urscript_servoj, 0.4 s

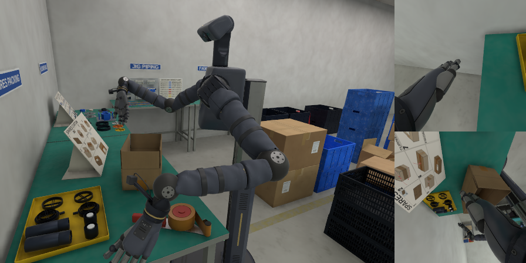R joints 54 21 -18 70 84 -105 145, 621 -115 358, 20 97 -10, -41 -1 -91, 30, tips 56 104 74, 27 144 97, 4 153 102, -18 145 98, -40 121 88. L joints -49 40 44 110 46 -60 59, 271 573 108, 15 -33 -93, -40 -88 25, 30, tips 55 -104 74, 27 -143 97, 4 -153 101, -18 -145 98, -40 -123 85. Torso joints 816. Base. Camera 92 1051 625, 4 -95 -30, -100 -6 5
servoj([0.9389, 0.3698, -0.3184, 1.2272, 1.4717, -1.8250, 2.5343]) # right
rq_move(176) # right
set_thumb([0.056, 0.104, 0.074]) # right
set_index([0.027, 0.144, 0.097]) # right
set_middle([0.004, 0.153, 0.102]) # right
set_ring([-0.018, 0.145, 0.098]) # right
set_little([-0.040, 0.121, 0.088]) # right
servoj([-0.8611, 0.6950, 0.7630, 1.9150, 0.8013, -1.0548, 1.0309]) # left
rq_move(176) # left
set_thumb([0.055, -0.104, 0.074]) # left
set_index([0.027, -0.143, 0.097]) # left
set_middle([0.004, -0.153, 0.101]) # left
set_ring([-0.018, -0.145, 0.098]) # left
set_little([-0.040, -0.123, 0.085]) # left
set_torso([0.816])
set_base([0.000, 0.000, 0.0000])

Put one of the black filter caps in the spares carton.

servoj([0.9384, 0.3696, -0.3186, 1.2294, 1.4715, -1.8246, 2.5362]) # right
rq_move(178) # right
set_index([0.028, 0.143, 0.097]) # right
set_middle([0.004, 0.153, 0.103]) # right
set_little([-0.040, 0.124, 0.084]) # right
servoj([-0.8617, 0.6935, 0.7639, 1.9150, 0.8014, -1.0531, 1.0301]) # left
set_index([0.027, -0.144, 0.097]) # left
set_middle([0.004, -0.154, 0.101]) # left
set_little([-0.040, -0.123, 0.086]) # left
set_base([0.000, 0.000, -0.2211])
